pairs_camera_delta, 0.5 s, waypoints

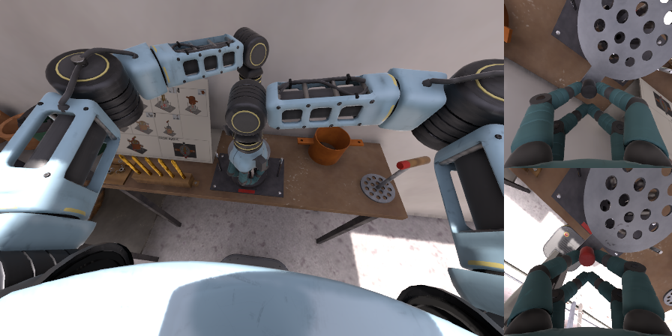R -7 20 463, 0 54 84, 78 -53 33, 13, tips 19 -16 130, 19 14 130, -19 4 130, -19 -5 130. L -5 -158 575, 0 53 85, -88 40 -25, 14, tips 19 16 129, 19 -14 130, -19 -5 130, -19 5 130. Base. Head 7 57. Camera 1367, 0 -54 -84

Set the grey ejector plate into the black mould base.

R: position x=-2 y=+37 z=+54 rotation rx=-0.1 ry=+0.6 rz=-0.9 grip=-13 thumb thumb_x=+0 thumb_y=+27 thumb_z=-14 index index_x=+0 index_y=-41 index_z=-33 middle middle_x=+0 middle_y=-39 middle_z=-36 ring ring_x=+0 ring_y=+40 ring_z=-36 | L: position x=-3 y=+39 z=+53 rotation rx=-0.6 ry=+1.0 rz=-1.2 grip=-14 thumb thumb_x=+0 thumb_y=-27 thumb_z=-15 index index_x=+1 index_y=+40 index_z=-31 middle middle_x=+0 middle_y=+40 middle_z=-35 ring ring_x=+0 ring_y=-40 ring_z=-35 | base forward=+0 left=+0 turn_left=+0.0
